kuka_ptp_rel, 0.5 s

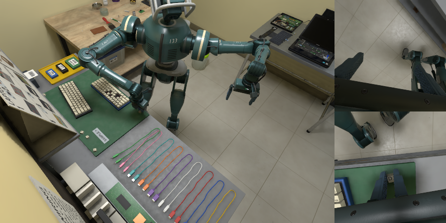R joints 88 26 -109 108 -88 69 102, 358 -57 829, -16 7 -99, 38 93 0, 15. L joints 32 102 -16 109 105 -102 16, 322 472 1069, 0 0 -100, 0 -100 0, 110. Torso joints 374. Base. Camera 1074 210 1825, -60 -8 -80, -24 97 8

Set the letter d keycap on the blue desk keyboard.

R: PTP_REL {A1 3.22, A2 1.85, A3 1.63, A4 2.19, A5 3.53, A6 6.24, A7 -22.03}
R: GRIP(11.5)
L: PTP_REL {A1 -0.04, A2 -0.04, A3 0.07, A4 -0.01, A5 -0.02, A6 -0.04, A7 0.02}
